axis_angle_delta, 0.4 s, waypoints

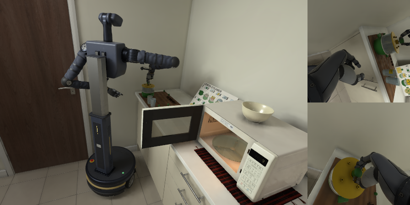R 455 -205 170, -1 0 -100, 86 51 -1, 22, tips 15 28 124, 25 63 125, 8 65 126, -11 43 56, -22 42 51. L 240 9 61, -1 -98 -18, -84 -9 53, 10, tips 15 -30 124, 15 -64 125, 6 -44 74, -10 -40 66, -22 -39 59. Base. Camera -1110 -837 701, 86 30 -41, 36 -93 6

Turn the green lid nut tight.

right position: 0.0 0.0 -0.2; rotation: -0.02 -0.01 -1.00 39.4; gripper: 0.7; thumb: 0.6 3.7 -1.6; index: -0.3 -1.7 -0.7; middle: -0.3 -2.1 -1.0; ring: 0.0 0.0 0.0; little: 0.1 -0.1 0.0
left position: -0.1 0.0 0.0; gripper: 0.9; thumb: 0.0 0.1 0.1; index: 0.0 0.0 0.0; middle: 0.0 0.0 0.1; ring: 0.0 0.0 -0.1; little: 0.0 0.1 0.0
base: 0.0 0.0 0.0
